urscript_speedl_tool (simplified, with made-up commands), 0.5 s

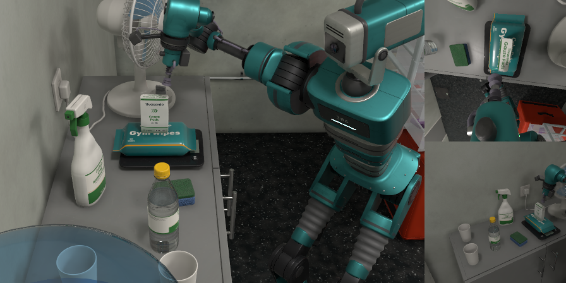R -93 658 1161, -17 98 -12, -37 5 93, 40. Camera 876, 2 58 81, 100 -3 0

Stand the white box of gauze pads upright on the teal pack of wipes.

speedl(in_tool([-0.030, -0.090, -0.065, 0.08, 0.46, 0.00]), a=5)
rq_move(0)
